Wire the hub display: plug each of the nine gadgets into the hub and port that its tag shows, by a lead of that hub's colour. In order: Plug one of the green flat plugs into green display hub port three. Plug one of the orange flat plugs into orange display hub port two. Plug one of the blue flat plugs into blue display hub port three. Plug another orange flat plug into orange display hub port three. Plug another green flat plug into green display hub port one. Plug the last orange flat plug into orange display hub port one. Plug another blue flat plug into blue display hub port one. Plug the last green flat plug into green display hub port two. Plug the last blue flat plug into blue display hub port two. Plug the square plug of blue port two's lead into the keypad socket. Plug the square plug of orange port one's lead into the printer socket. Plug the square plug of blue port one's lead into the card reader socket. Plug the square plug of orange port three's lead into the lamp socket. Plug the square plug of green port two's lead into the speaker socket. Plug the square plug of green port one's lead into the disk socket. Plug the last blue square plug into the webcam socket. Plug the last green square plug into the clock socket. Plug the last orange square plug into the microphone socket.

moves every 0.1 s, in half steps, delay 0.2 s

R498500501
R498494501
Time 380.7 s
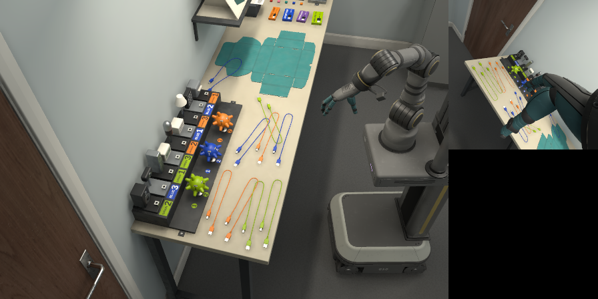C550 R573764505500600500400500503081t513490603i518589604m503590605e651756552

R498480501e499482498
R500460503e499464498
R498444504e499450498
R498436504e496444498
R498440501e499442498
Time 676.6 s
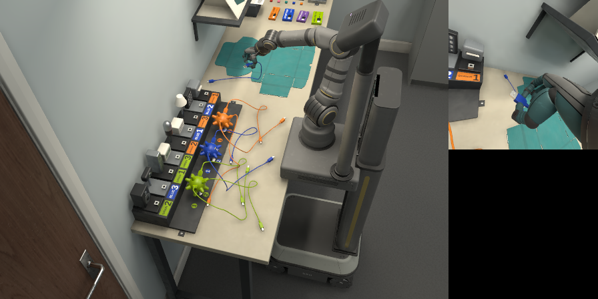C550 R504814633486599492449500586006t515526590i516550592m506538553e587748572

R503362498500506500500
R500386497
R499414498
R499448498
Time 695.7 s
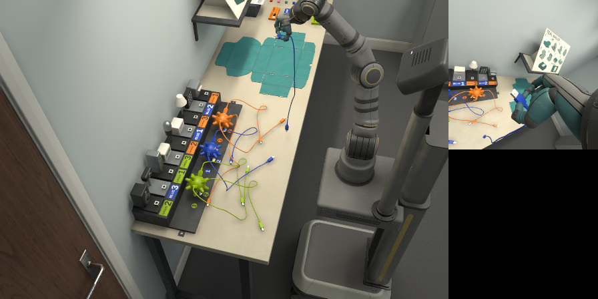C550 R530734569485599493458500591006t516526590i515550592m506538553e599749534

hold
hold
hold
Rt499503499i501496497
hold
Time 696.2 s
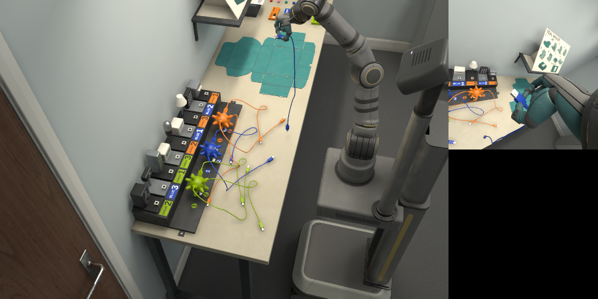C550 R530734569485599493458500591006t516526590i515550592m506538553e599749534

hold
hold
hold
hold
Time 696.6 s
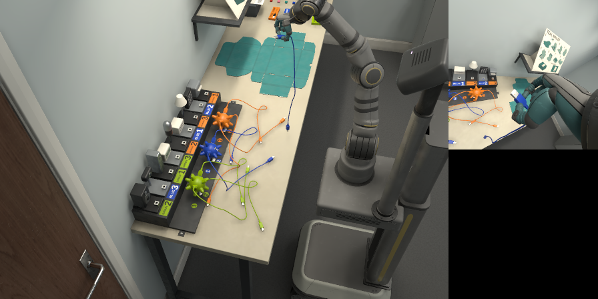C550 R530734569485599493458500591006t515525590i515550591m506538553e599749534

hold
hold
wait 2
R500514503500498500500
R498532504500496500500e536502501
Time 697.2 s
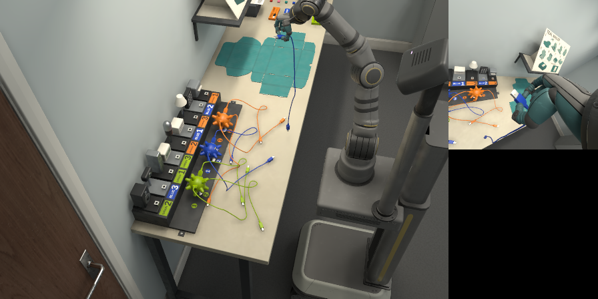C550 R530734569485599493458500591006t515525590i515550591m506538553e599749534

R495556504500494500500
R492574499500492500500i500497499
R480582490500492500500m500500501
R470584480
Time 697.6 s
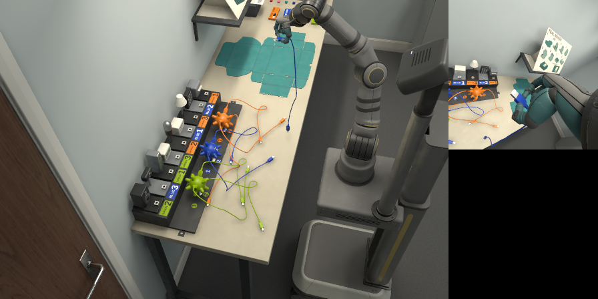C550 R530738569485599493457500590006t515525590i515550591m506538553e603749535

R460582472t501504498i501495498
R452578468t501505498m500500499
R448576469498498501500
R445574468t500505498
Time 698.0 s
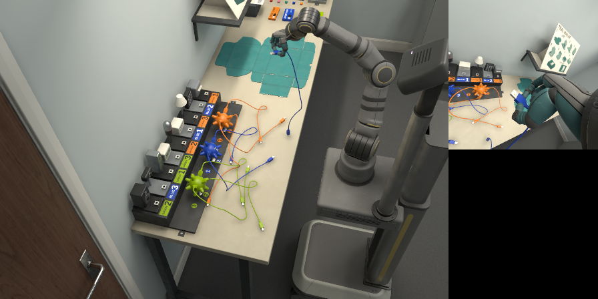C550 R526751567485599493454499589006t515526590i515550591m506538554e610751538

R443574470t500504499
R444574471500498500500t500505498
R444574471t500504499
R444574471t500503499i501497498
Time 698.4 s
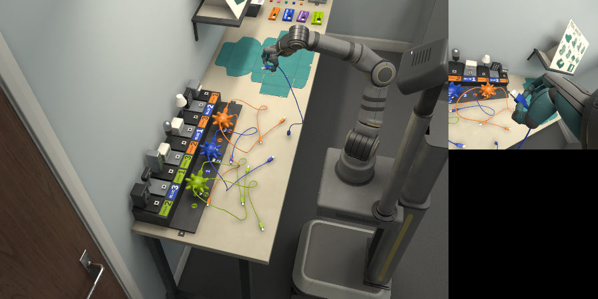C550 R518763562485599492453500589006t515526590i515550591m506538553e610752538

R444574471500500500500t500504499i501496498
R446576470500502500500t500505498i500495498
R447576472500504500500t500506497i500494497
R448576473i501494497
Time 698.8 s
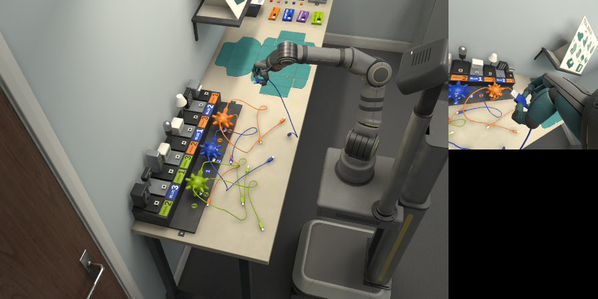C550 R509775557486599493453500588006t515526590i516550591m506538553e606750537

R450576472498506501500t501507497i502493496
R452578471498508501500
R453580470500510500500t501508497i501492496
R456580470500512500500m500500499e445492468
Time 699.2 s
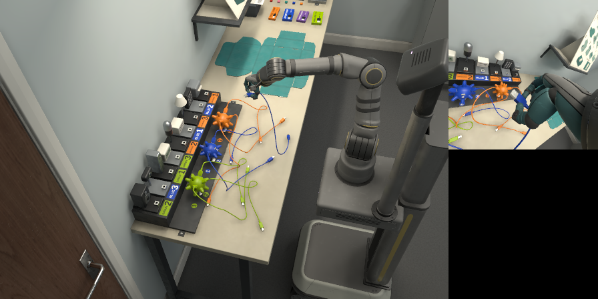C550 R501787553486599493455500589006t515526590i515550591m506538553e600748534

R456578470501516502500e442498478
R459578471501518502500e439506495
R460582469500520500500e434514508
R462584468502522499500e428524520
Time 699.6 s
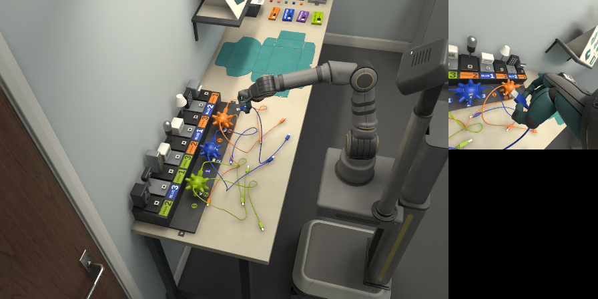C550 R494800548485599493461500592006t515526590i515550591m506538553e592747529

R465586469502524496500t500506498i501494498e420532526
R468586469503526493500t500504499i501496499m500500501e413542526
R473588473502528486500
R476588478505532479500i501496498
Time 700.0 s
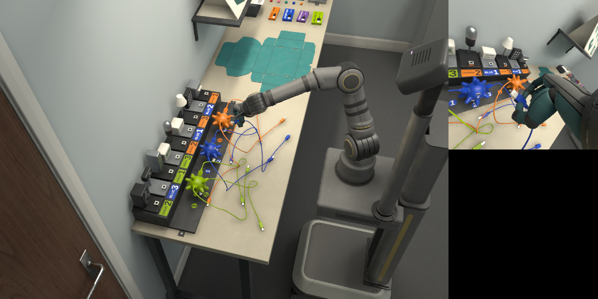C550 R488813543485599495472500596006t515526590i515550592m506538552e581750531

R480590482506532474500m500500501
R479588488507532473500
R472586496507526475500m500500501
R462580503506518481500
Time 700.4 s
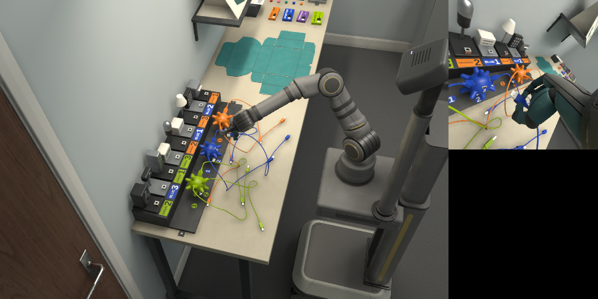C550 R484826540494600499488500599006t515526591i515550592m506538553e566758534

R461566508t501505498i501495497
R467548509t501506498i501494497m500500499
R479526508502502499500t501507497
R488512504t500506498
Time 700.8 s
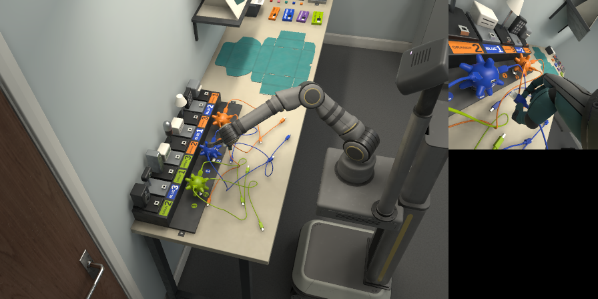C550 R479839540506600502500498600006t515526591i516550592m506538554e552770533

Rt500504499i500496498
R498500501
Rm500500501
hold
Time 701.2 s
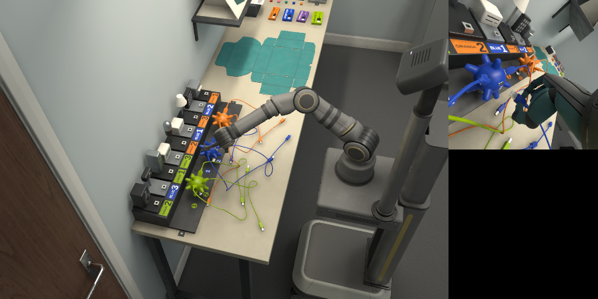C550 R476843540507600502501498600006t515526591i515550592m506537553e549774532

hold
hold
hold
R501496502
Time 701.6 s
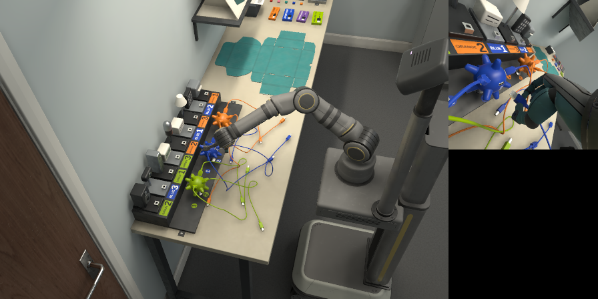C550 R476843540506600502501498600006t515525591i515550592m506537554e549774532

hold
hold
hold
hold
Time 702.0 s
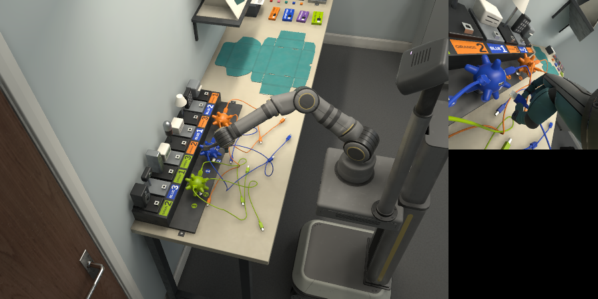C550 R477842540506600502501498600006t515525591i515550592m506538554e549773532

hold
hold
hold
hold
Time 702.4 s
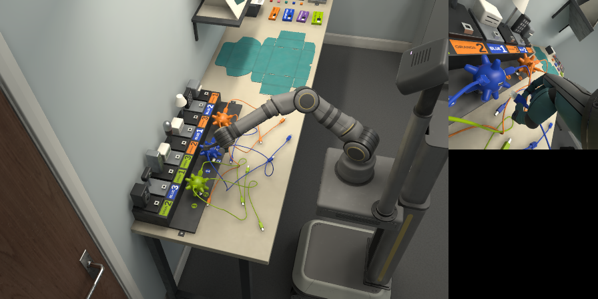C550 R477842540506600502501498600006t515525591i515550592m506538554e549773532

hold
hold
hold
hold
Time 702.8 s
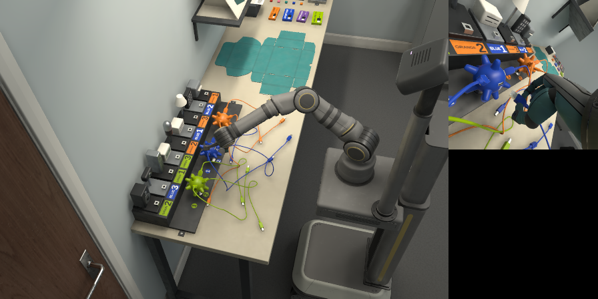C550 R477842540506600502501498600006t515525591i515550592m506538554e549773532

hold
hold
hold
hold
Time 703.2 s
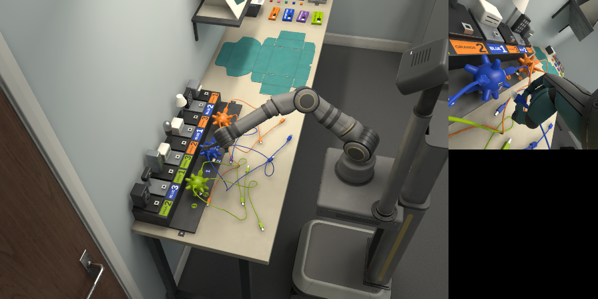C550 R477842540506600502501498600006t515525591i515550592m506538554e549773532

hold
hold
hold
hold
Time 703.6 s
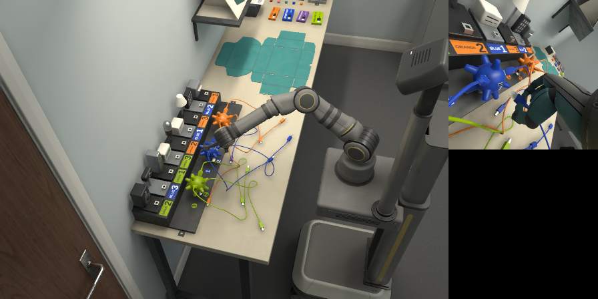C550 R477842540506600502501498600006t515525591i515550592m506538554e549773532

hold
hold
hold
hold
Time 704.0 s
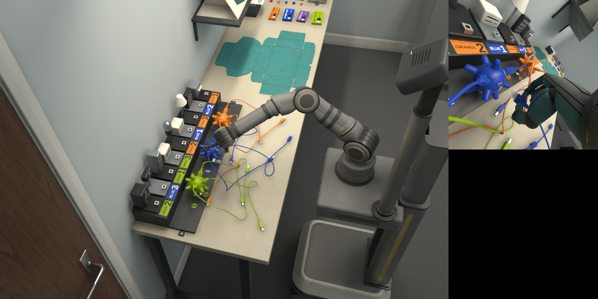C550 R477842540506600502501498600006t515525591i515550592m506538554e549773532

hold
hold
hold
hold
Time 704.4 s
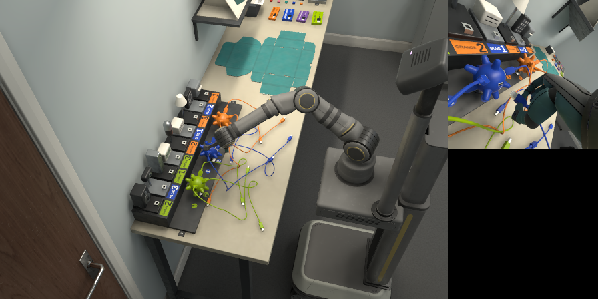C550 R477842540506600502501498600006t515525591i515550592m506538554e549773532

hold
hold
hold
hold
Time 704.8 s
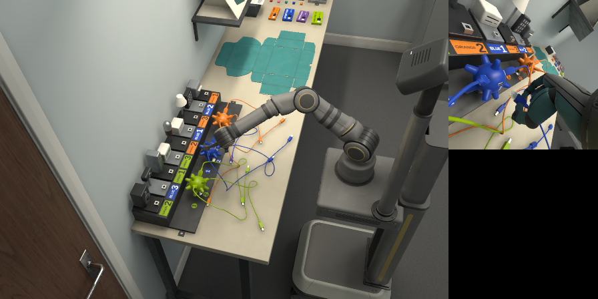C550 R477842540506600502501498600006t515525591i515550592m506538554e549773532

R500500500
Re500488483
Re501478467
Re501472454
Re502474449
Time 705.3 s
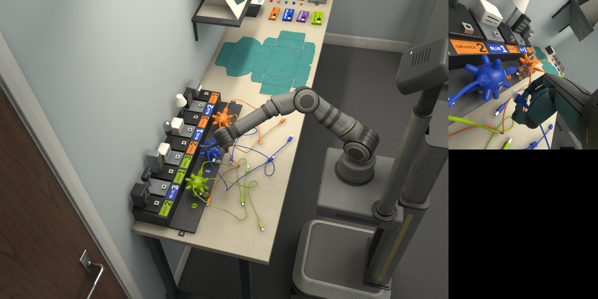C550 R476843540506600502501498600006t515525591i515550592m506538554e549773532

Re501476447
R501498502498500501500e502480452
Re501486464
R501498502
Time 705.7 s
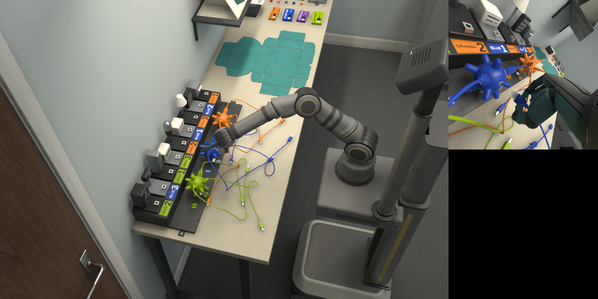C550 R477843540507600502500498600006t515525591i515550592m506538554e549769524

hold
hold
hold
hold
